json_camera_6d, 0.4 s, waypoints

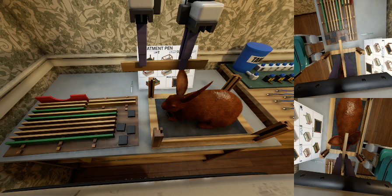R 124 -120 353, 0 64 76, 5 76 -64, 9. L -15 -128 333, 0 64 77, -6 -76 64, 15. Base. Head -3 50. Camera 1344, 0 -64 -77
{"right": {"position": [0.124, -0.120, 0.353], "rotation": [0.999, -0.040, 0.034, 0.053, 0.764, -0.644], "gripper": 0.009}, "left": {"position": [-0.015, -0.128, 0.333], "rotation": [-0.998, 0.041, -0.038, -0.056, -0.764, 0.643], "gripper": 0.015}, "base": [0.000, 0.000, 0.000], "head": [-0.053, 0.871]}

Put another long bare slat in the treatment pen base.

{"right": {"position": [0.215, -0.124, 0.356], "rotation": [0.995, 0.065, -0.071, -0.095, 0.773, -0.627], "gripper": 0.000}, "left": {"position": [-0.084, -0.143, 0.311], "rotation": [-0.998, 0.040, -0.039, -0.056, -0.764, 0.643], "gripper": 0.015}, "base": [0.000, 0.000, 0.000], "head": [-0.051, 0.869]}
